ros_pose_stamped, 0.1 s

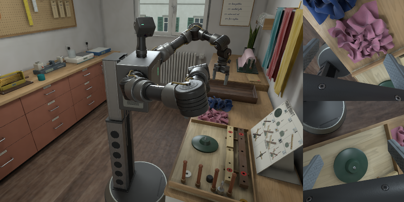R 356 -128 269, -20 45 -87, 22 89 41, 110. L 551 350 271, 0 0 -100, 61 -79 0, 110. Base. Camera 353 -1089 789, -19 87 -45, 98 22 0
right_pose: {position: {x: 0.3561, y: -0.1277, z: 0.2686}, orientation: {x: -0.085, y: -0.964, z: -0.221, w: 0.122}}
right_gripper: {position: 0.1100}
left_pose: {position: {x: 0.5511, y: 0.3497, z: 0.2711}, orientation: {x: 0.946, y: 0.323, z: 0.002, w: 0.001}}
left_gripper: {position: 0.1100}
base: {forward: 0.0000, left: 0.0000, turn_left: 0.000}

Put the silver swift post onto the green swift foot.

right_pose: {position: {x: 0.3480, y: -0.1244, z: 0.2682}, orientation: {x: 0.029, y: -0.983, z: -0.165, w: 0.078}}
left_pose: {position: {x: 0.5508, y: 0.3493, z: 0.2715}, orientation: {x: 0.947, y: 0.323, z: 0.002, w: 0.001}}
